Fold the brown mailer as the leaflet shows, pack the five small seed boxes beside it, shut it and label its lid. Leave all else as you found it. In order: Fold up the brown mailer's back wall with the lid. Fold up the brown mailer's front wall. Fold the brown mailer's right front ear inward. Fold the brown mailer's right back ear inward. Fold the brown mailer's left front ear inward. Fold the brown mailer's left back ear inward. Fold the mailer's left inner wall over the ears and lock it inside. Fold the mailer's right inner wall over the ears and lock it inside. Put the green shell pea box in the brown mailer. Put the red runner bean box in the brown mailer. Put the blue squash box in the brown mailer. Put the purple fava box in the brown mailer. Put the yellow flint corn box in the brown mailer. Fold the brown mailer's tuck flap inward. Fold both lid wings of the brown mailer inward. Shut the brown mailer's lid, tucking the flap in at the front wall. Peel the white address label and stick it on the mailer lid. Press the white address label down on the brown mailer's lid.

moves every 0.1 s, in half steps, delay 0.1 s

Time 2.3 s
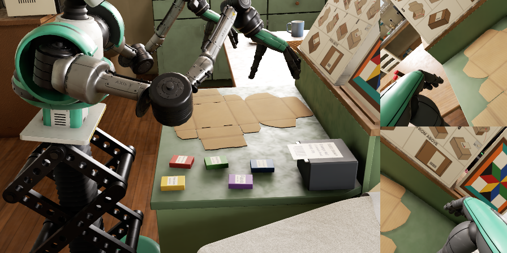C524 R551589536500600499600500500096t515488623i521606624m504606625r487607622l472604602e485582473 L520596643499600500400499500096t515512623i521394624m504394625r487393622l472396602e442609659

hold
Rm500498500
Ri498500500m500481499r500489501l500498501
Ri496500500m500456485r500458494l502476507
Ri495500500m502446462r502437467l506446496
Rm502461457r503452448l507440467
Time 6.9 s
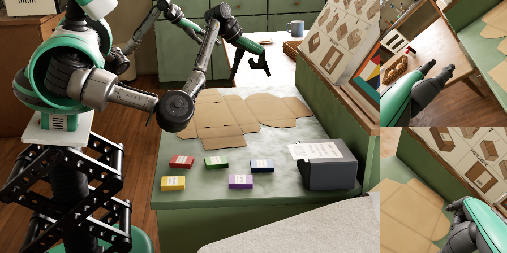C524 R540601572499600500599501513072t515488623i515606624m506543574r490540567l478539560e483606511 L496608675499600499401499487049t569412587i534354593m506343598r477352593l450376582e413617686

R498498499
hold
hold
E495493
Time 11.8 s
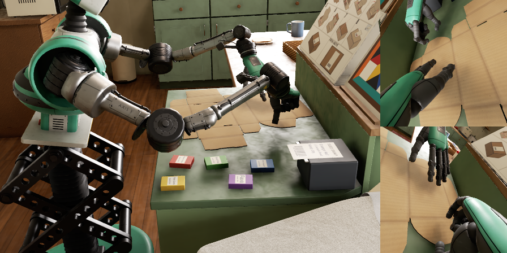C524 R561631556506599512543487589030t516516607i516578607m506544575r490540566l479539559e478610493 L547634612496600508454491589049t569412587i534354593m506343598r477352593l451376582e463607650

hold
hold
hold
R500500498
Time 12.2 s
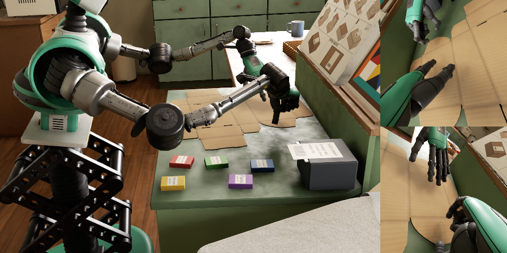C524 R561632556505599512543487589030t516516607i516578607m506544575r490540566l479539559e478606490 L547634612496600508454491589049t569412587i534354593m506343598r477352593l451376582e463607650

hold
hold
R498516502e497502494 L498514500
R495542505500500498500 L496536499
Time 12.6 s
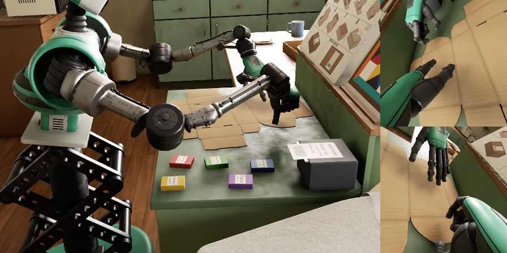C524 R561632556505599512543486589030t516516607i516578607m506544575r490540566l479539559e478606490 L547634612496600508454491589049t569412587i534354593m506343598r477352593l451376582e463607650

R495550505 L496548501
R497540504 L498542502
R498526500 L500536500
Rt500499500 L502538500
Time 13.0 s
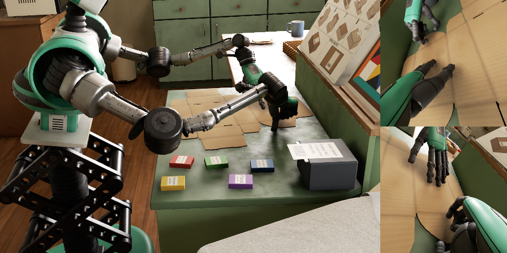C524 R560638556507599512543486589029t515517607i516578607m506544575r490540566l479539559e477608489 L546642612497600507454492589050t569412587i534354593m505341595r477352593l451376582e462610650

R502526500 L504536499m501503505
Rt503498501 Lm501505507
Rt504497501 L502524498i499502503m500507510
Li499503504m500508511r500502503
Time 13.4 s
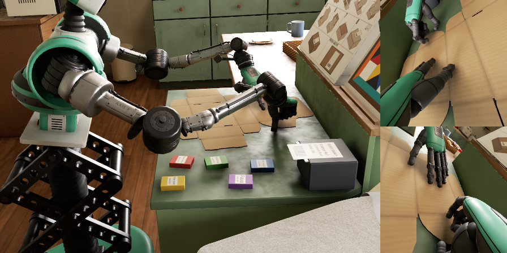C524 R560638556507599512543486589029t514517606i516578607m506544575r490540566l479539559e477608489 L547644612500600503454497589052t569412587i535352590m506338591r477350591l451376582e460613651

Li499503505m500509512r500503504
R504522503t504497501 Lm501510513
R507520507 Li499504505m501510514r499503504
R509516511t505497501 Lm501511514
R508512513 Li499503505m501511515
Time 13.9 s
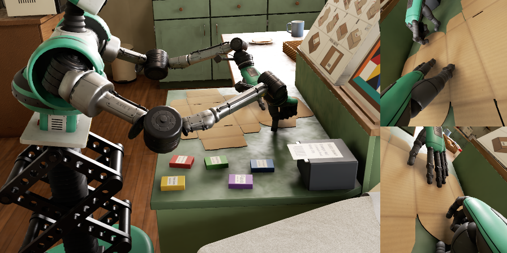C524 R561638557507599511543487589031t515515607i516578607m506544575r490540566l479539559e478608490 L547644612500600503454498589051t569412587i535353592m506339592r477352593l451376582e460613651

R508510515 Lm501512515
R510506515 Lm501512515
R509506511t501500500 Lm501513516
hold
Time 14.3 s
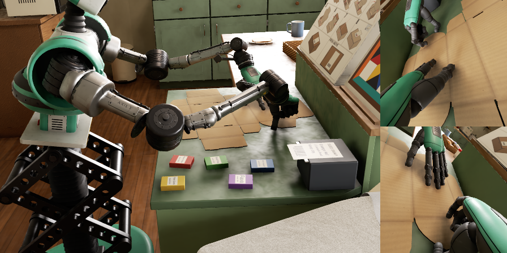C524 R562638558506599511543487589033t518513608i516578607m506544575r490540566l479539559e479607492 L547644612500600502454498589050t569412587i535354593m506340594r477352594l451376582e460613651

Rt500503499 Lm501514516r500501502
Rt499503499
Rt499504499 Lm501514516r500501501
R503506506t498504499 Lm501515517r500500499
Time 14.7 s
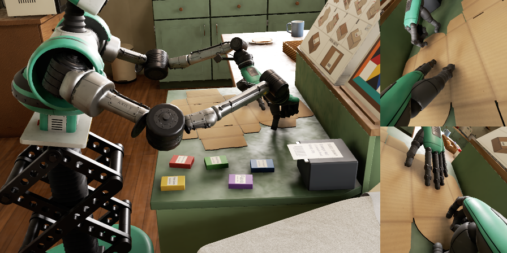C524 R562638558506599512543487589034t518513608i516578607m506544575r490540566l479539559e479607492 L547644611501600502454498589049t569412587i535354594m505341595r477353595l451376582e460613651

R503504504t498505499 Lr500498498
R503500504t498505499 Li498502502m501515517r500497496
R505496505t498505498 Li498501502r500498497
R505492507t498504498 Lm501516518r500501500
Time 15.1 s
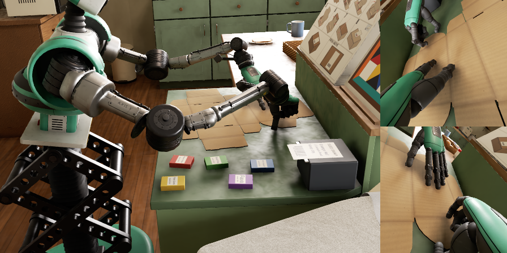C524 R562638558506599512543487589032t517514608i516578607m506544575r490540566l479539559e478608492 L547644612501600502454498589050t569412587i534354593m505341595r477351593l451376582e460613651

R505488509t498504498 Lm501517519r500501501
R503484510 Li499502502
R502480512 Li499501501m502518519
R504478515
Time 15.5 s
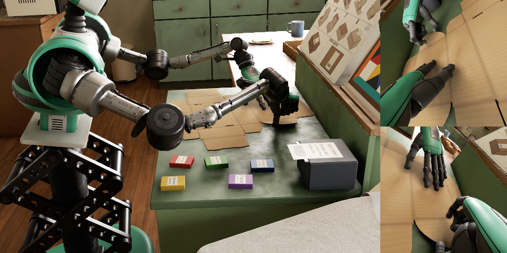C524 R562635559506599512543486589030t515516607i516578607m506544575r490540566l479539559e479607492 L547643612501600502454499589049t569412587i534355595m505342596r477352593l451376582e460613651

R504480519
R501482520 Li500500499m503518518
R501482522t500503498 Li500499498
R503484525 Li500499497
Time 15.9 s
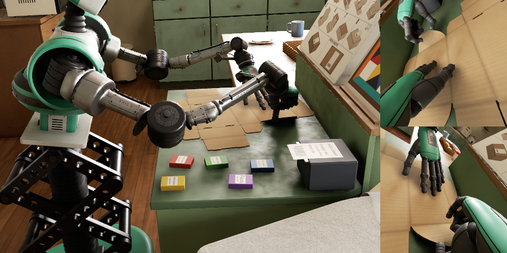C524 R561631560507599512543486589030t514516607i516578607m506544575r490540566l479539559e479606492 L547643611501600502454499589048t569412587i533356596m505343597r477352593l451376582e460613651

R503486527 Li500499496
R503492527t501502499 Li501498495
R503498523 Li501498495m504518519
R504504517 Li501498498
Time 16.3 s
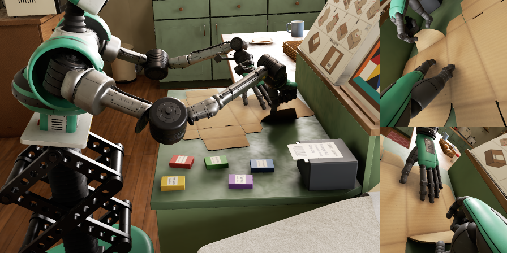C524 R561627564507599512543486589029t516517606i516578607m506544575r490540566l479539559e481604494 L547643612501600502453498588049t569412587i534354592m505342596r477352593l451376582e460613651

R504506513t500500499 Li500500501
R504504503 Li500501503m504520521
R502498488t500499500
R498488457 Lm504521521
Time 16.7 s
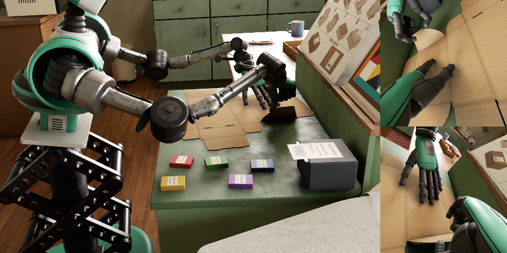C524 R561626565506599512543486589029t516518606i516578607m506544575r490540566l479539559e481604495 L547644612501600502453498588050t569412587i535353592m506341595r477352593l451376582e460613651

R490476422 Lm503521522
R491482428t500499500 Lm502522522
R496494465 Lm502522522
Lm503522522
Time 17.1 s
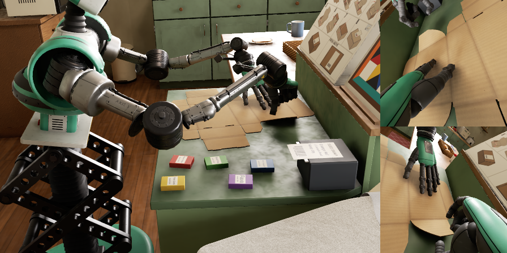C524 R559623552507599513543486589029t516517607i516578607m506544575r490540566l479539559e478604487 L547643612501600502453499588049t569412587i535354593m506342596r477352593l451376582e460613651

hold
Lm503522522
R502500498
Lm502523522
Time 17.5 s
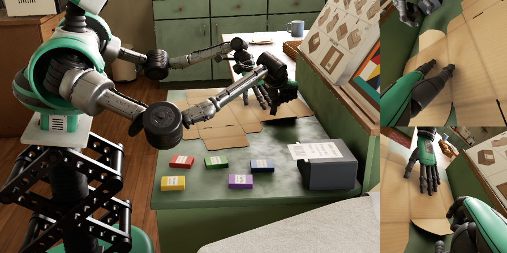C524 R559623553507599512543486589030t516516607i516578607m506544575r490540566l479539559e478604486 L547643612501600502453499588049t569412587i535354593m506342596r477352593l451376582e460613651

R504502499 Lm502523522
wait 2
Lm502523522
Rt505502502i500505503m500500502
Rt528516505i502525507m499502521r500497508l500499503
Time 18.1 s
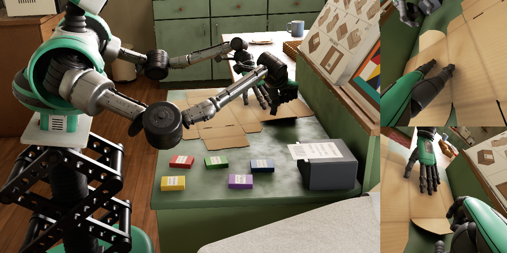C524 R559623552506599512543486589030t517516607i516579608m506543575r490540566l479539559e478604486 L547643612501600502453499589049t569412587i535354593m506343597r477352593l451376582e460613651

Rt546536499i509546502m497537548r497515541l498503523
Rt545554485i515555485m498590537r491562552l487532544
Rt525554474i515538480m501605498r488603518l476575526
Rt506536479i509518484m502567478r491585488l474575499
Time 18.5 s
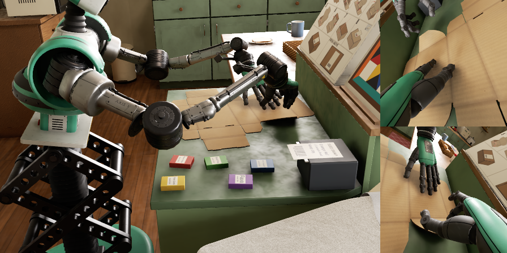C524 R559623552506599512543486589047t570560602i528636604m503609627r484579620l475558599e478604486 L547643612501600502453499589049t569412587i535354593m506343597r477352593l451376582e460613651

Rt499516489i504506493m502524481r496542477l484545481 Lm503524522
Rt496507497m501509490r499514486l495514486
Rt497503500l498506492
R504502497m500503496 L496526503m503524522
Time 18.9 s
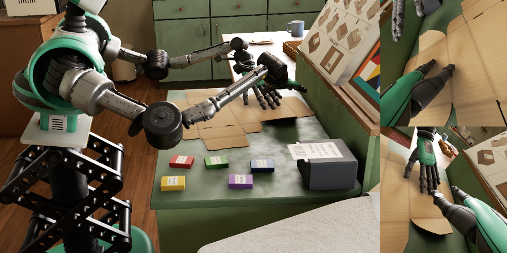C524 R559623552507599512543486589049t570587586i534646593m506656600r477646596l452620587e478604486 L547643611501600502453499589049t569412587i535354593m506343597r477352593l451376582e460613651

R507508463498496502500 L496504503
R509512418495490505500e495484477 L494476503
R511516388493486507500 L490454503m502522521
R509514384491484507500 L484444502m501516514
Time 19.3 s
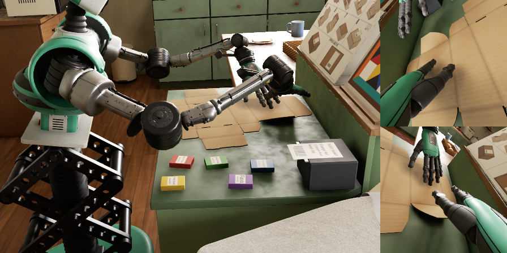C524 R560624541504599511539489591049t569588587i534646593m506657597r477648594l451623584e477602484 L547639612499600504454496589043t569412587i535354593m508354610r477352593l451376582e461612651

R507516386491484507500 L453458502505500505500m500506505
R506516392491486507500 L415480499m499486488
R501538430493488507500 L393502500500500502500m498480481
R497562479493492505500 L389506500m498483482
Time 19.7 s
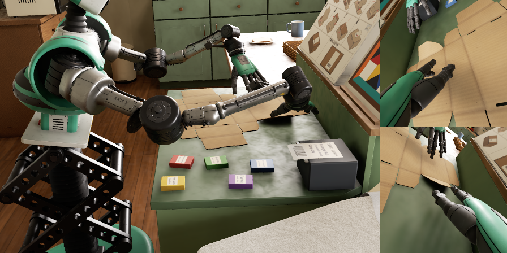C524 R562628518498600505529495596049t569588587i534646593m506657597r477648594l451623583e478598482 L535632612497600507454493588043t569412587i535354593m507356612r477352593l451376582e457613656

R495556505496496503500 L389508500498498502500
R497526506 L389508500498498502500
L387508499498500500500m500499499
L387508499498500500500
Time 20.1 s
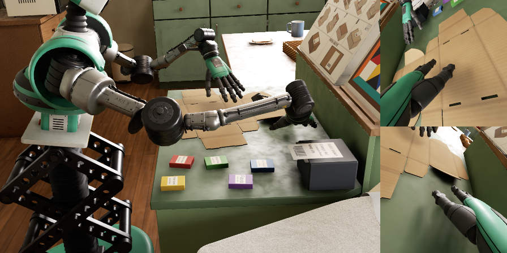C524 R561637518496600503526498596049t569588587i534646593m506657597r477648594l451623583e478599483 L513633612498600506453494588049t569412587i535354593m506344598r477352593l451376582e442622667

L387508497496500501500
L391508498
L411518499498500502500
L438532498
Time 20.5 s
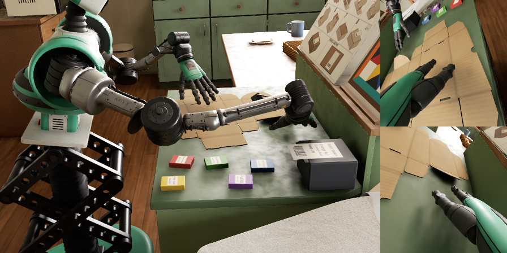C524 R561636518496600503526498596049t569588587i534646593m506657597r477648594l451623583e478600483 L490635612499600504453496588049t569412587i535354593m506343598r477352593l451376582e425626675

L466542498
L486544498
L498544500
L500544500500500502500
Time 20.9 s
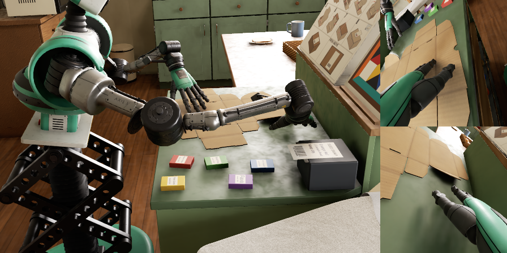C524 R561636518496600503527498596049t569588587i534646593m506657597r477648594l451623583e478600483 L484643611499600503453497588050t569412587i535354593m506341594r477352593l451376582e415626678

L498538502
L498530502m499506509r500502503
Lt500502503i499503504m499507511
Li499504505m499509512r500504506
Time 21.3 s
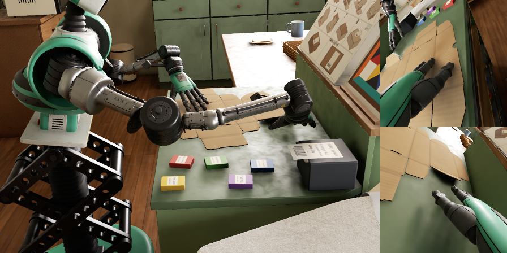C524 R560636518496600503526498596049t569588587i534646593m506657597r477648594l451623583e478599483 L484646611501600498453503588051t569410584i535351589m506338590r477350590l451376582e410627679

Lt499503504i499504506m499509513
R501510510500498500500 L498524502t499503504i499504506m499510513r500504506
R499520526500496500500 Lt499504504i499504506m500510513
R495528536 Lt499503505i500505506m500510513
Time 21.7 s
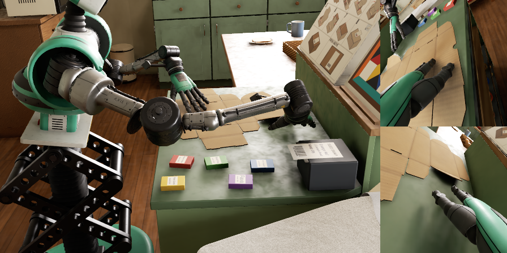C524 R560637519496600503526498597049t569588587i534646593m506657597r477648594l451623583e478600483 L485646611502600497453504588050t569411585i534353591m506339593r477351592l451376582e410627679

R495528538500496500500 Lt499503505m500511514
R495522540 Lt499503505m500512515r501504505
R495514542 Lt499504505m499513515
R495506542e499504504 Lm499513516
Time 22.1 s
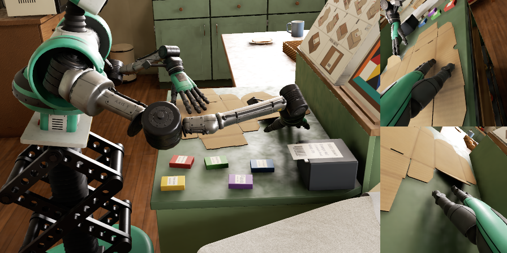C524 R559642527496600503524498597049t569588587i534646593m506657597r477648594l451623583e478603485 L485645611502600496453505588049t569411586i535354592m506340594r477352593l451376582e410627679

R495504542e501500504 Lt499504505i499504505m499514516
R497502540e503502506 Lt499504505i499504505m499514516
R495504542m500499501 Lm499514517
R497502542m500499502 Lt499505504m499515517
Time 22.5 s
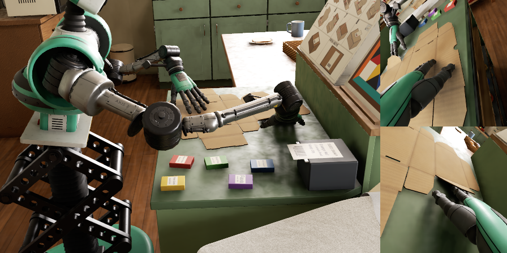C524 R557643535496600503524498597049t569588587i534646593m506658596r477648594l451623583e477604486 L485645610502600496453505588049t569412586i534354593m506341594r477352593l451376582e410627678

R495502542
R489496539505498507500 Lt499504504m500516518
R479490534512498514500i501502497 Lm500516518
R471478522516494520500 Lt496501504
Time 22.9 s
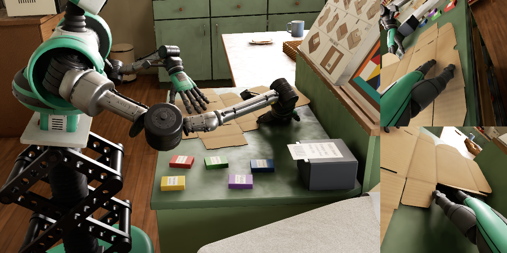C524 R555642543493600506523496597048t569588587i533644596m506657598r477648594l451623583e478606489 L485645610503600496452505588051t569414586i534354593m505341595r477353594l451376582e410627678

R464464509519486525500i503502496 Lt499503504m500517518
R462462501518482529500i504503495m500500499 Lm500517519
R460470499516482532500i506504493 Li500503504m500518519
R458478499512484534500i506504492 Lr502502503
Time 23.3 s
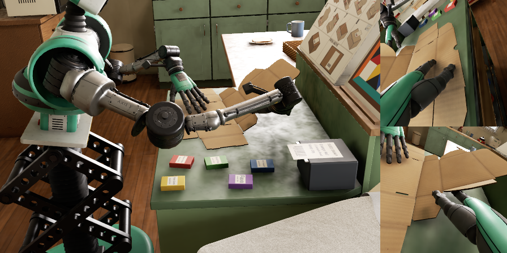C524 R546636545475595516517488598047t569588587i531645596m506656600r477648594l451623583e479605490 L485645610503600496452505588050t569414586i534355594m506341595r477353594l451376582e410627679

R456482498509486536500i507504493 Lt499502504
R454486496507488537500i507503493 Lt496500504i499502503m500519519
R452488496503490539500i507501495 Lt498502504r501501502
R446492493501490536500i506500497 Lt498502504m500519520
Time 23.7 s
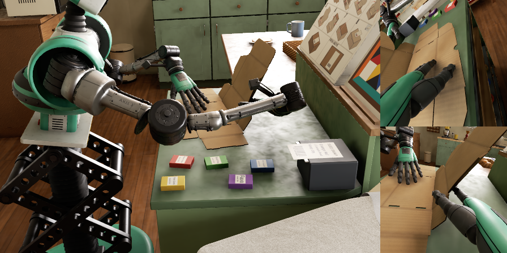C524 R536632544450584519513486598049t569588587i534648590m506654602r477648594l451623583e480604493 L485645610503600496452505588050t569413587i534354594m506342596r477353594l451376582e410627679

R443496490500490532500i505500497
R441508488498492512500i504501496 Lm500520521
R443518489499492492500i503500497e458532438 Lt498502504r501501501
R455524490499492476500i502500498e456526438 Lm500521521
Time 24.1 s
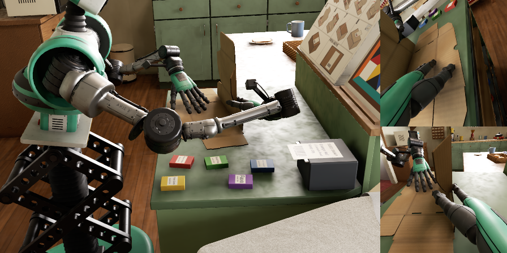C524 R524632542437576517511488599049t569588587i538650587m506654602r477648594l451623583e477609490 L485645610503600496452505588049t569413587i534354594m506342596r477352594l451376582e410627679

R473528492500492466500i500500499e462518453 Lm500521521
R488526496503492462500i499499500e466514463 Lt499503504i500502502m500521522
R496528497501492460500i499499500 Lm500522522
R502528498499492462500i498499501
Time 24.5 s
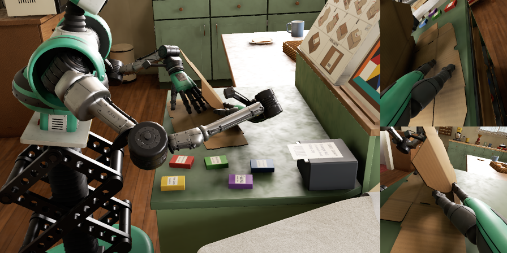C524 R519637541456588516503484599050t569588587i539650586m506654602r477648594l451623583e469613479 L485645610503600496452505588049t569412587i534354594m505342596r477353594l451376582e410627678

R506526497497492463500i497499501 Li500501502
R506518499495494473500t500500499i497499501m500504495 Lm500523522
R504514499496496487500i496498502m500504494 Lt500504504r501500501
R504512499495498495500i497497504 Lt500504503m500523522
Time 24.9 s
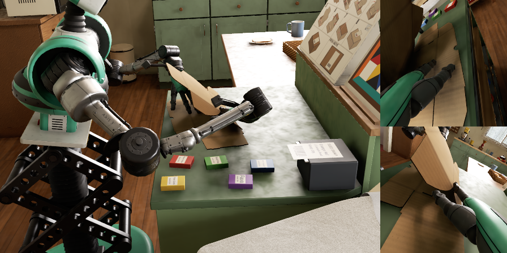C524 R521640541476596515495483598051t569588586i537652584m506656599r477648594l451623583e464615474 L485645610503600496452505588049t569412587i534354594m505342596r477353594l451376582e410627678

R504512499494498497500i497497505m500501499 Li500501501m500523523
Ri497496506 Lt499503503m500524523
R504510501494498497500i498495507m500501499 Li500500499
Ri498495508 Li500499498
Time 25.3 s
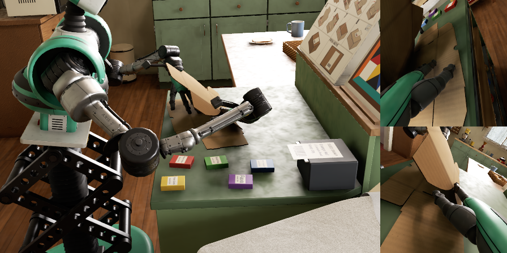C524 R521640541477596516494483598052t569587586i535652584m506657597r477648594l451623583e464615474 L485645610503600496452505588050t569413587i534355594m505342596r477352594l451376582e410627678

R504512499492498497500i499494508 Lt499502503m500525524
Ri499494508 Li500498497
Ri499494509
Ri499493509 Lt499501503i501498497r500501500
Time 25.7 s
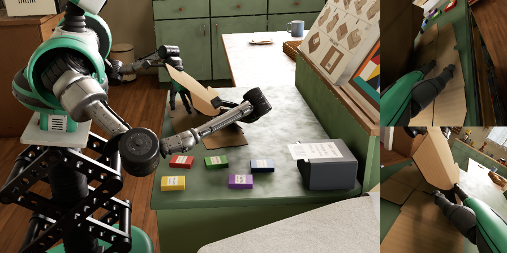C524 R521640541478596516494483598052t569587586i535651585m506657598r477648594l451623583e464615474 L485645610503600496452505588050t569413587i534354594m505342596r477352594l451376582e410627678

R502512498492498497500i499493509 Li501498497m501526524
R504514499i499493510 Lm501526525r501500500
Ri499493510 Li500499498r500501502
R502514498492498497500i499493510 Li500501500m501527525r500501502
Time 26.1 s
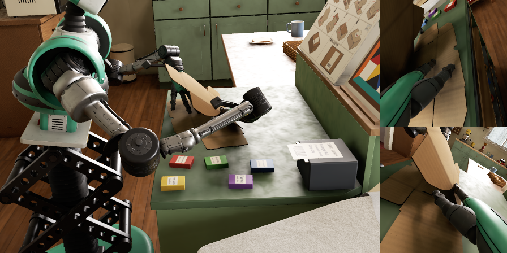C524 R521640541478596516493482598052t569587586i535651586m506657598r477648594l451623583e464615474 L485645610503600496453505588050t569412587i535353592m506342596r478352593l451376582e410627679

Ri498492510 Lr500500501
R503514496490498497500i499492510
Ri499492510 Lm501527525
R502516498490498497500i499492511 Li500499498r499499499
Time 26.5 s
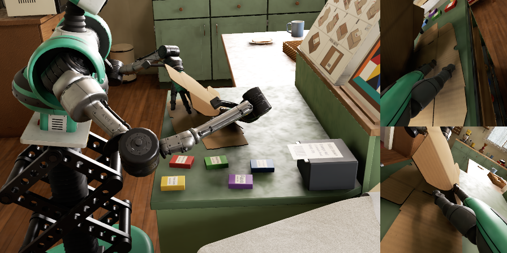C524 R521640541479597516493482598051t569587586i534651586m506657598r477648594l451623583e464615474 L485645610503600496453505588049t569413587i534355594m506342596r477353594l451376582e410627678

Li500499497m501527525r499499498
Ri500491511 Lt499502502
R504516497490498497500 Li500498497m501528525r500500499
Ri500491511 Li500498496r500500501
